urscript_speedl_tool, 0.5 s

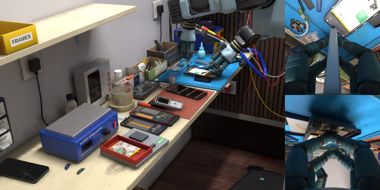R 274 605 1542, -71 70 6, -7 1 -100, 0, tips 17 -8 128, 19 0 126, -19 5 130, -19 -4 129. L 160 564 1617, -17 99 -1, 20 2 -98, 7, tips 19 13 131, 19 -10 131, -19 -2 128, -19 7 131. Base. Camera 645, -2 42 91, 100 5 0

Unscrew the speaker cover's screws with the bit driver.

speedl(in_tool([0.000, 0.000, 0.000, 0.00, 0.00, 0.00]), a=5) # right
rq_move(255) # right
set_thumb([0.000, 0.000, 0.000]) # right
set_index([0.000, 0.000, 0.000]) # right
set_middle([0.000, 0.000, 0.000]) # right
set_ring([0.000, 0.000, 0.000]) # right
speedl(in_tool([0.019, 0.039, -0.007, -0.35, -0.05, -2.08]), a=5) # left
rq_move(255) # left
set_thumb([0.000, 0.000, 0.000]) # left
set_index([0.000, 0.000, 0.000]) # left
set_middle([0.000, 0.000, 0.000]) # left
set_ring([0.000, 0.000, 0.000]) # left
set_base([0.000, 0.000, 0.000])
